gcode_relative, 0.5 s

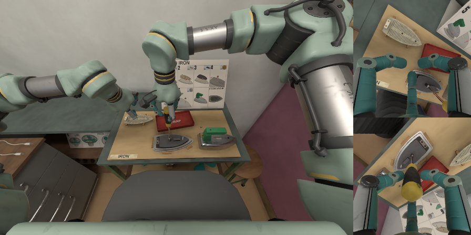R 420 34 227, 0 0 -100, 94 35 0, 35, tips 0 -25 145, 23 13 146, -23 13 146. L 486 199 196, 48 -2 -88, 77 -47 43, 23, tips 0 20 132, 17 -9 132, -17 -10 132. Base. Camera 105 2 560, 67 0 -75, 0 -100 0

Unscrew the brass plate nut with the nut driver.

T1 G91 G1 X-0.4 Y0.0 Z-0.1 A-0.1 B0.0 C-45.4 S42.4
T1 M100 (thumb) 0.0 -3.7 1.1
T1 M100 (index) 1.7 1.2 0.5
T1 M100 (middle) -0.9 0.7 0.5
T2 G91 G1 X0.0 Y0.0 Z0.0 A0.0 B0.0 C0.0 S22.8
